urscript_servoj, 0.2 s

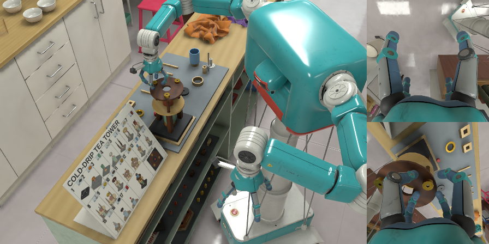R joints 61 63 -59 101 83 -89 166, 463 -313 1067, 0 0 -100, -47 -88 0, 55, tips 0 -35 123, 35 0 123, 0 34 123, -35 0 123. L joints 58 82 -38 108 98 -105 131, 405 398 1213, 0 0 -100, 0 -100 0, 126, tips 0 73 123, 73 0 123, 0 -73 123, -73 0 123. Torso joints 597. Base. Camera 710 884 2118, -20 -65 -73, -94 34 -5
servoj([1.0589, 1.1074, -1.0321, 1.7549, 1.4572, -1.5545, 2.8986]) # right
rq_move(143) # right
set_thumb([0.000, -0.035, 0.123]) # right
set_index([0.035, 0.000, 0.123]) # right
set_middle([0.000, 0.034, 0.123]) # right
set_ring([-0.035, 0.000, 0.123]) # right
servoj([1.0174, 1.4256, -0.6548, 1.8908, 1.7157, -1.8361, 2.2944]) # left
rq_move(0) # left
set_thumb([0.000, 0.073, 0.123]) # left
set_index([0.073, 0.000, 0.123]) # left
set_middle([0.000, -0.073, 0.123]) # left
set_ring([-0.073, 0.000, 0.123]) # left
set_torso([0.597])
set_base([0.000, 0.000, 0.0000])

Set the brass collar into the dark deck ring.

servoj([1.0838, 1.1197, -1.0150, 1.7635, 1.4848, -1.5861, 2.8937]) # right
rq_move(142) # right
set_thumb([0.000, -0.034, 0.123]) # right
set_index([0.035, 0.000, 0.122]) # right
set_middle([0.000, 0.035, 0.123]) # right
servoj([1.0169, 1.4264, -0.6545, 1.8912, 1.7160, -1.8357, 2.2941]) # left
set_base([0.000, 0.000, 0.0002])
